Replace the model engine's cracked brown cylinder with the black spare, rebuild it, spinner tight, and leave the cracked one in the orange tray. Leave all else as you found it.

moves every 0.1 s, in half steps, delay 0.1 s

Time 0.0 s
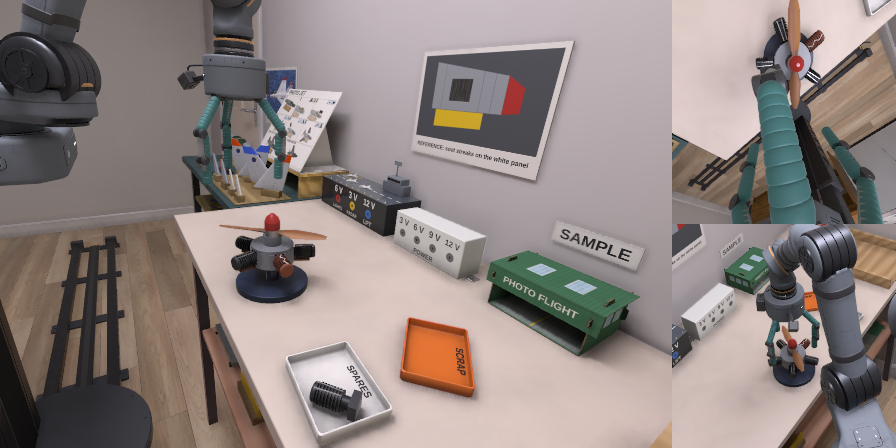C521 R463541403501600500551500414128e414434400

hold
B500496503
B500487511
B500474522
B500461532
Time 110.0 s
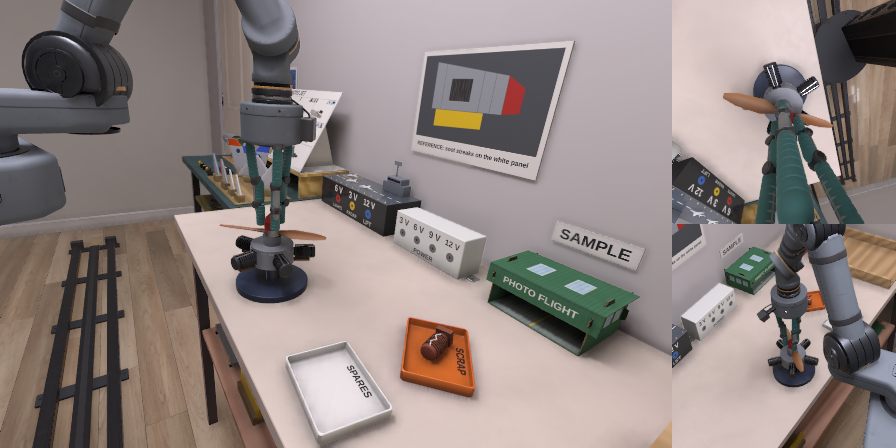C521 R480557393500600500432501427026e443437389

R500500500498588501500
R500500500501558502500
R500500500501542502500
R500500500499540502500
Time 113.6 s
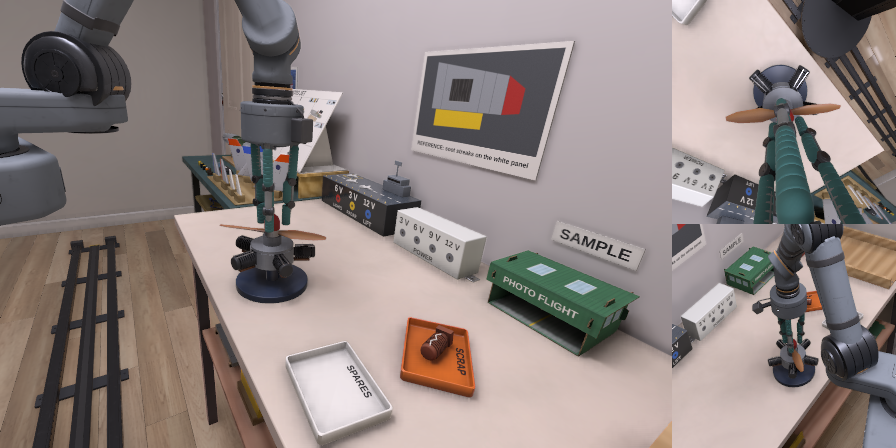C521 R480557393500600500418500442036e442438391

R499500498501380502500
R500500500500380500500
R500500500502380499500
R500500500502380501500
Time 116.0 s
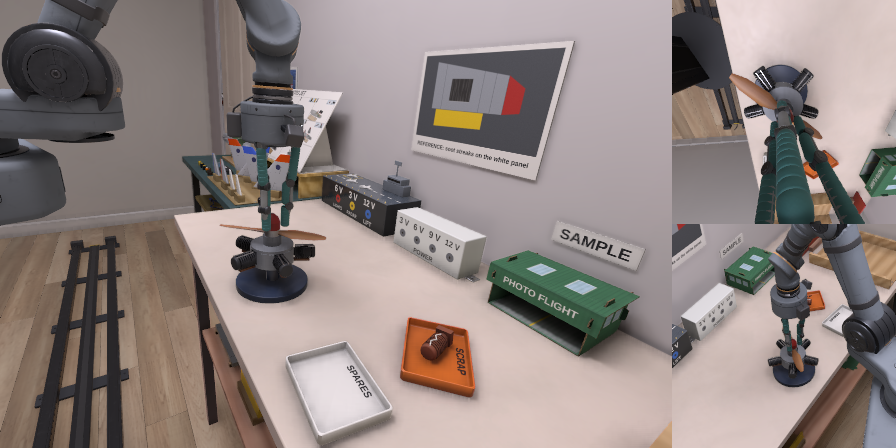C521 R480557393500600500536500593028e447436380

R502500499500574500500
R502500499499574498500
R502500499499574498500
R502500499500572500500
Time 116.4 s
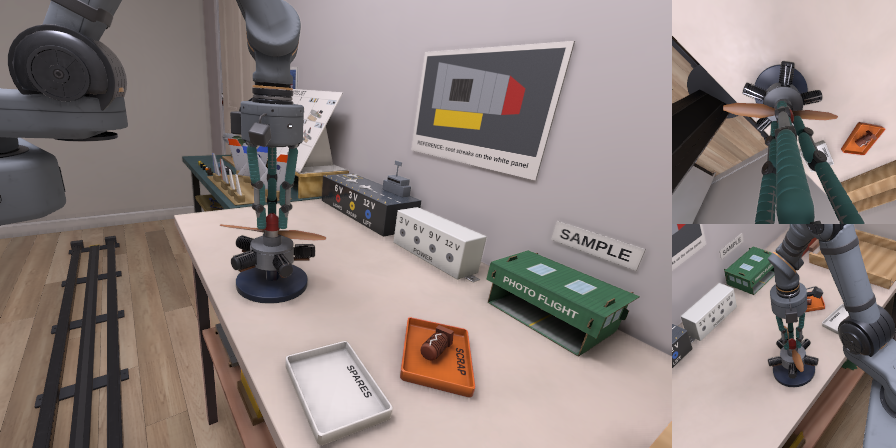C521 R480557393500600500580500560027e446436381

R500500500500484500500
hold
hold
hold
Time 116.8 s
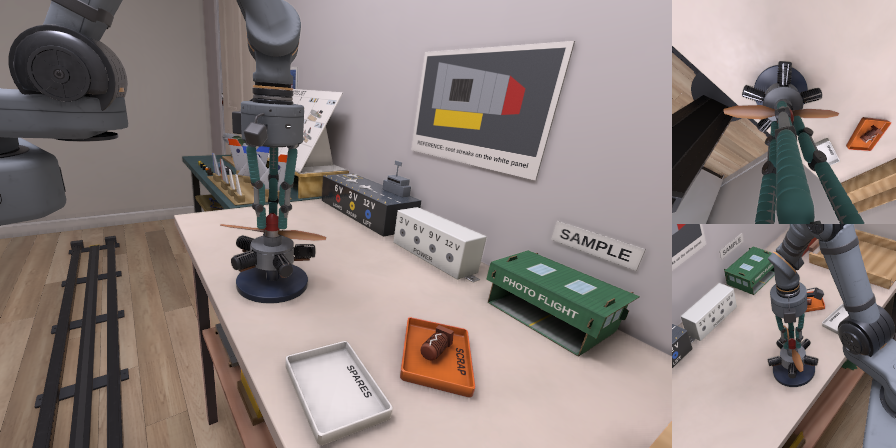C521 R480557393500600500580500560027e446436381

hold
R500504500500504500500
R500506500500508500500
R500506500500520500500
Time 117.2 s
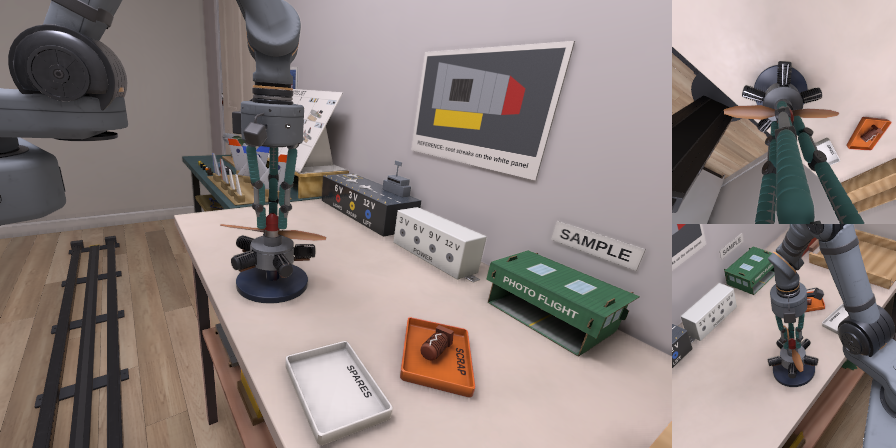C521 R480557393500600500581500559027e446436382

R500506500500528500500
R500506500500532500500
R500506500500530500500
R500506500500526500500
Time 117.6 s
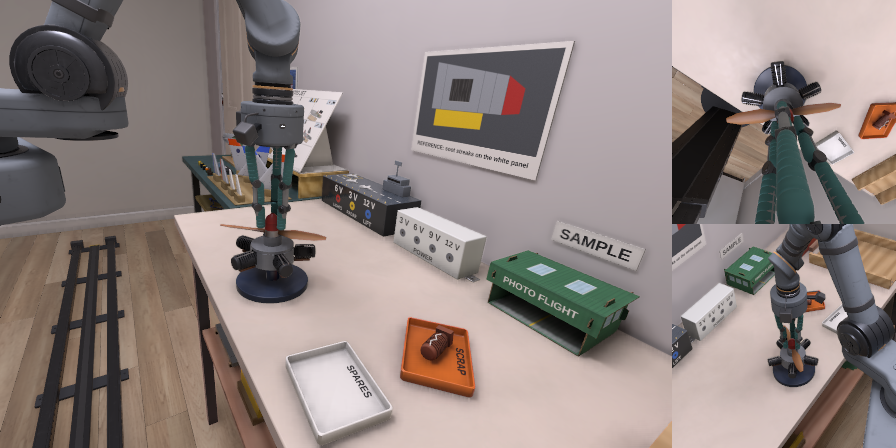C521 R480557393500600500591500542027e446436382

R500506500500522500500
hold
R500506500500506500500
hold
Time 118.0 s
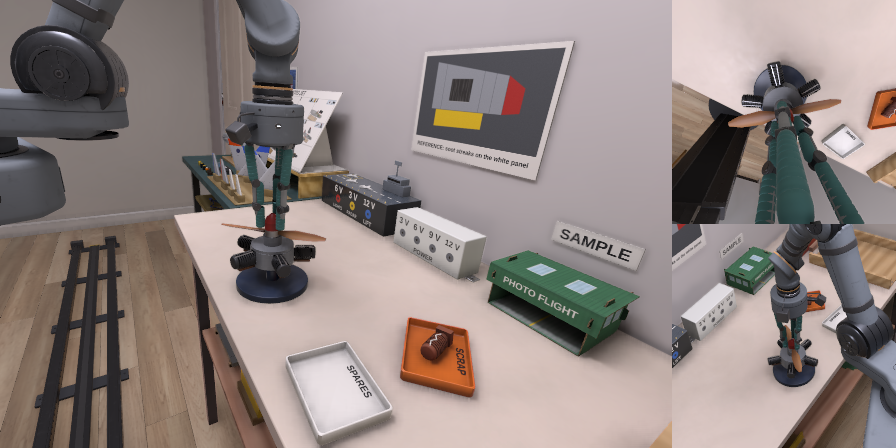C521 R480557393500600500595500532027e446436382

hold
R500500500500500500500
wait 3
R500500500500500500531
hold
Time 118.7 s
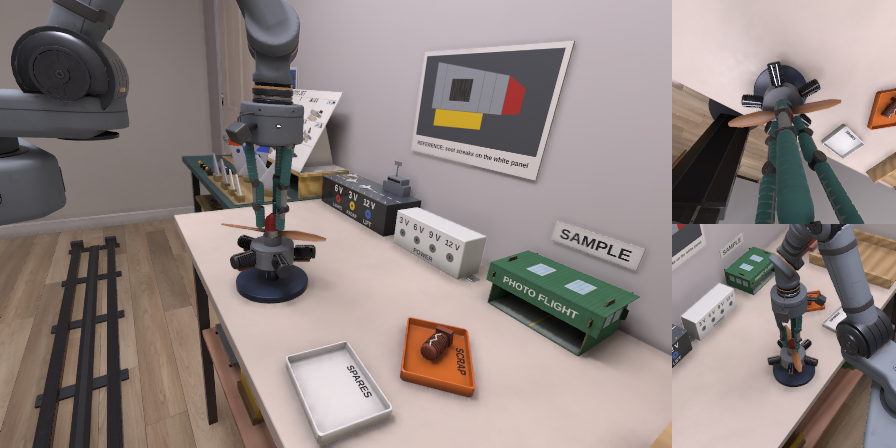C521 R480557393500600500595500532027e446436382

hold
hold
hold
hold
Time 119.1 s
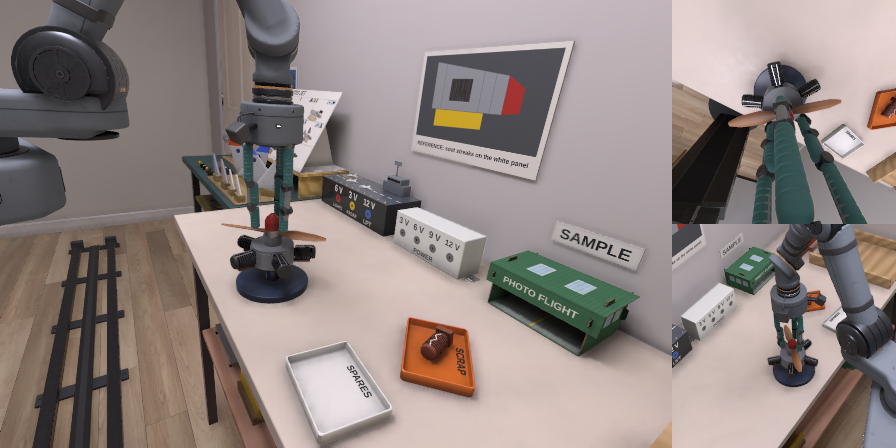C521 R480557393500600500595500532049e446436382

hold
hold
R500490500500502500500
R500466500500504500500
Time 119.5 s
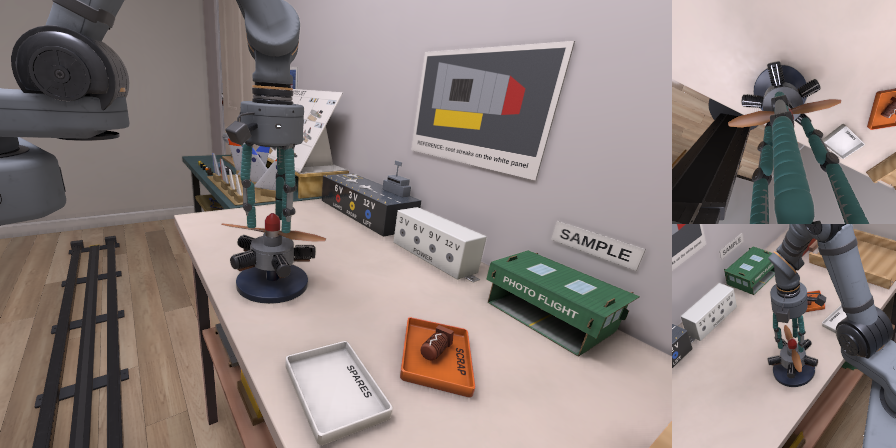C521 R480557393500600500595500532058e446436382

R498440501
R498422501
R500428500
R502460499
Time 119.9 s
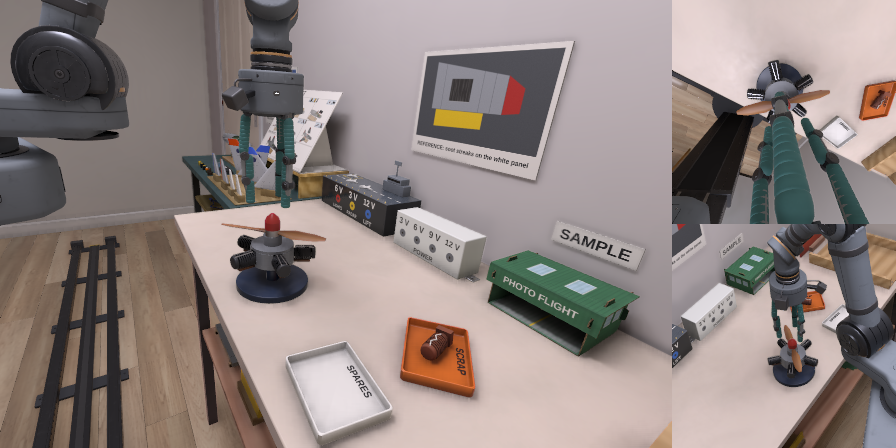C521 R480543393501600500595499531058e437433379

hold
hold
hold
hold
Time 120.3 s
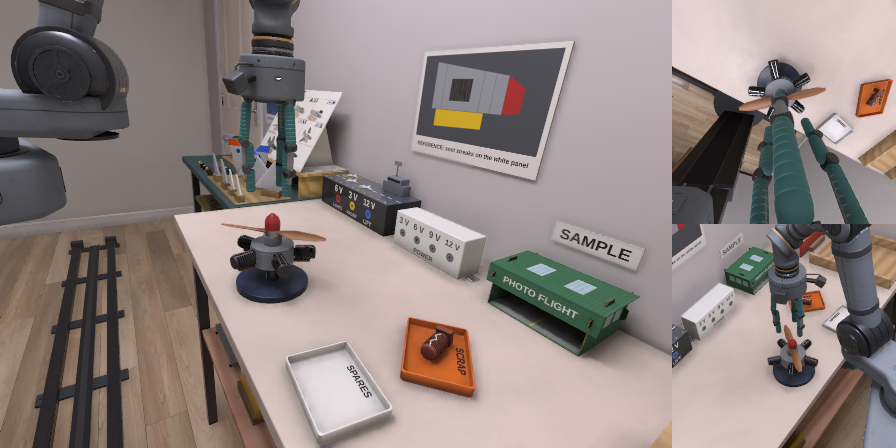C521 R480541393500600500595500531058e434432378

hold
hold
hold
hold
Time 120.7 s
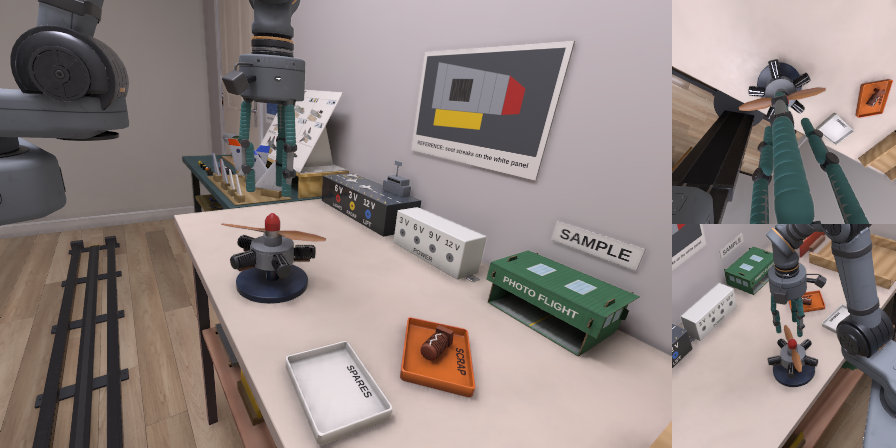C521 R480540393500600500595500531058e434432378

hold
hold
hold
hold
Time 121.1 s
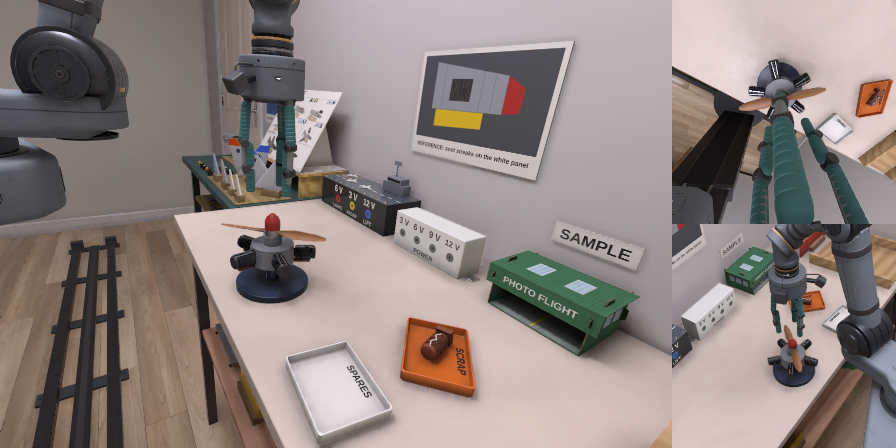C521 R480540393500600500595500531058e434432378

done
